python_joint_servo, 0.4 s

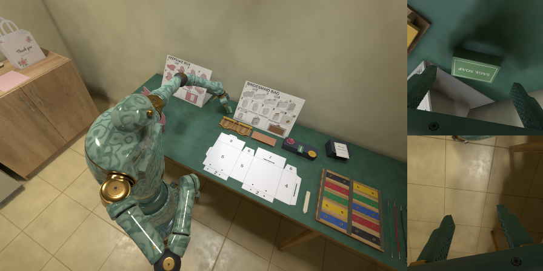R joints 81 42 -83 135 116 -118 130, 340 -142 125, 2 1 -100, 0 100 1, 58. L joints 82 78 -99 62 117 -46 2, 494 672 55, 45 9 -89, -21 98 0, 100. Torso joints 305. Base. Camera 418 -491 1109, -5 62 -78, 99 13 3
right.servo_j([1.406, 0.740, -1.441, 2.352, 2.018, -2.051, 2.276])
right.gripper.move(0.058)
left.servo_j([1.428, 1.369, -1.730, 1.077, 2.035, -0.798, 0.040])
left.gripper.move(0.100)
torso.move(0.305)
base.move(0.000, 0.000, 0.000)

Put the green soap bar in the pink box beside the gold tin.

left.servo_j([1.318, 1.249, -1.703, 0.901, 2.150, -0.737, -0.106])
left.gripper.move(0.086)
